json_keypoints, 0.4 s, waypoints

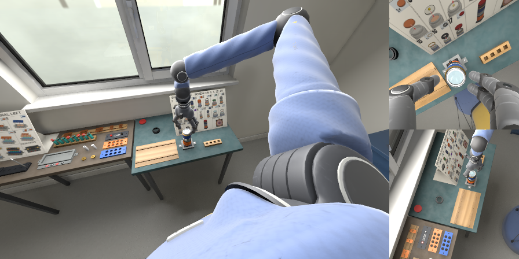R 624 -331 169, 0 -1 -100, -82 -58 1, 63, tips 0 -44 177, 15 42 178, -15 42 178. Head -35 46. Camera 122 -53 758, 57 -39 -72, -57 -82 0
{"arm": {"points": [623.6, -330.1, 288.6, 657.8, -307.3, 168.4, 589.6, -355.3, 168.8], "thumb": [0.0, -43.5, 176.6], "index": [15.2, 42.3, 178.1], "middle": [-15.2, 42.2, 177.9]}, "head": [-0.606, 0.803]}

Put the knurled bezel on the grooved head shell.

{"arm": {"points": [696.0, -292.1, 299.1, 728.6, -267.6, 178.7, 662.1, -319.5, 179.6], "thumb": [0.0, -44.1, 176.6], "index": [15.2, 43.0, 178.1], "middle": [-15.2, 42.9, 178.0]}, "head": [-0.604, 0.803]}
